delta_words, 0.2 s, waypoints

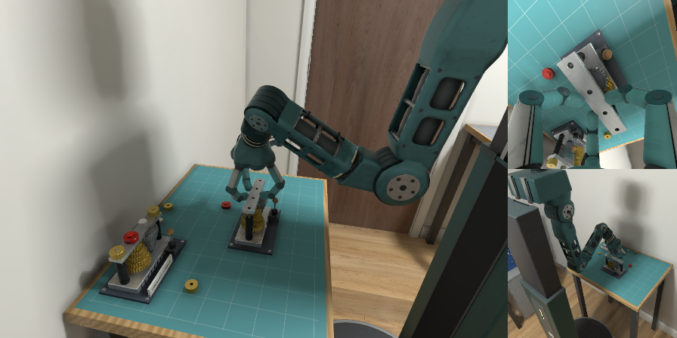R 2 368 558, -2 100 1, 27 2 -96, 29, tips 0 -22 134, 24 14 136, -17 10 135. Base. Camera 461, 1 47 88, 100 -3 0

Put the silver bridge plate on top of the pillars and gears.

R down 9 close 14t500503498i490493495m507496495 B500500500
